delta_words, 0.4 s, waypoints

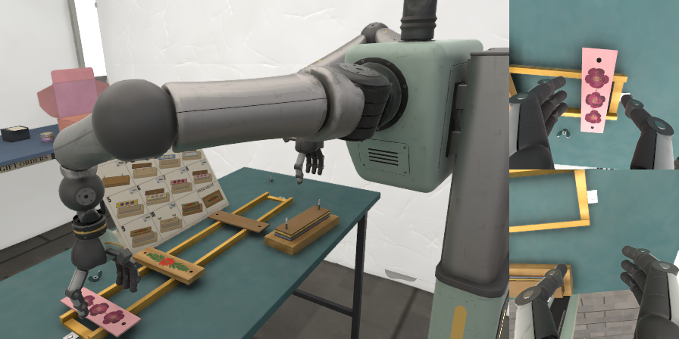R 164 437 1230, 2 100 3, 57 -3 82, 83, tips 0 -52 145, 23 50 147, 0 49 147, -23 49 147. L -320 485 662, 2 100 2, -57 3 -82, 83, tips 0 51 145, 23 -50 146, 0 -50 146, -23 -50 146. Base. Camera 554, -1 32 95, 100 3 0

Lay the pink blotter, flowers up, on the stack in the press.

R right 0 open 1t500500500i500500500m500500500r500501500 L left 3 down 7 near 2 tipleft 1 open 1t500500500i500500500m500500500r500500500 B500500500
